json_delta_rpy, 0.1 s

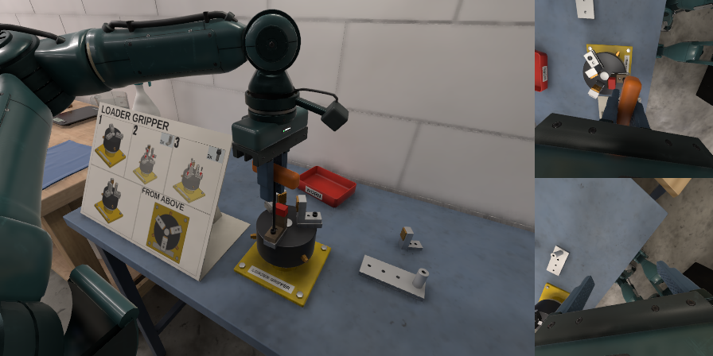R 346 -186 216, 0 -1 -100, -63 -77 0, 110. L 389 222 227, 0 -2 -100, -99 13 0, 18. Base. Head 33 33. Camera 104 48 467, 70 45 -55, 54 -84 0

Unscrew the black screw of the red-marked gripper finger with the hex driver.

{"left": {"position": {"x": -0.1, "y": -0.4, "z": -0.2}, "rotation": {"roll": -0.1, "pitch": -0.2, "yaw": -12.3}, "grip": 0.00}}
